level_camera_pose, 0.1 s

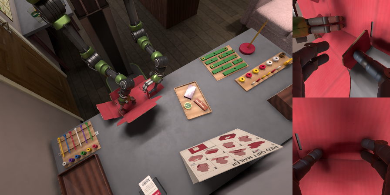R -247 1014 392, 9 99 -8, 74 -1 67, 64, tips 0 -41 145, 12 40 145, -12 40 147. L -101 948 481, -66 46 -60, 52 85 8, 40, tips 0 29 145, 12 -28 147, -12 -28 147. Base. Camera 1813, -10 91 41, 99 11 0
R438753348509599492574499567064t500500500i500500500m500500500 L475737370434546440552585508040t500500500i500500500m500500500 B500500500

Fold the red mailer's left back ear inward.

R438756348507599490574501567065t500499501i500500503 L467738368434545441552585508039t500499500
